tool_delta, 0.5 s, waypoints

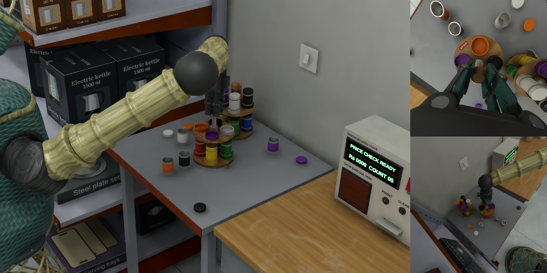R 41 1022 1901, -1 100 1, 38 0 93, 25. Base. Camera 1223, 0 51 86, 100 -1 0

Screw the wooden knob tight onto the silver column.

R500500500500499625475 B500500500
